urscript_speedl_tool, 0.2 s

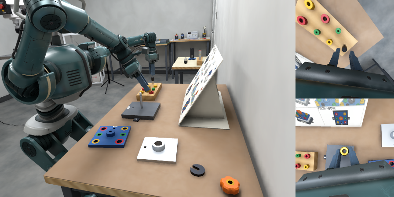R -24 254 774, 48 88 -1, 0 -1 -100, 25. L 7 288 1155, 0 100 0, -25 0 97, 30. Base. Camera 395, -3 37 93, 100 7 0

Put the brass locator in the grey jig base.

speedl(in_tool([-0.102, -0.156, -0.064, 0.00, 0.00, 0.00]), a=5) # right
rq_move(255) # right
speedl(in_tool([0.000, 0.000, 0.000, 0.00, 0.00, 0.00]), a=5) # left
rq_move(185) # left
set_base([0.000, 0.000, 0.00])
